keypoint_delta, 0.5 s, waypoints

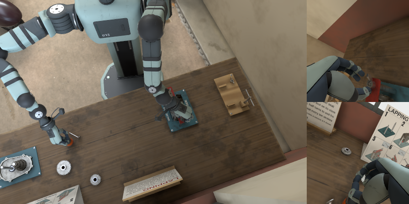R -431 1222 214, 37 93 5, 10 1 -99, 0, tips 14 33 90, 17 42 91, 6 37 57, -8 35 51. L 108 1166 299, 0 100 1, -95 0 32, 22, tips 13 -22 104, 20 -57 105, 5 -57 105, -8 -33 56. Base. Camera 1335, -2 95 31, 100 2 0

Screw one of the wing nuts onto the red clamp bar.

R501500500499500500499500500t501503499i500498499m500500500r500500500 L498524498505500486495500514t500495500i500506500m500504500r500500499 B500500500
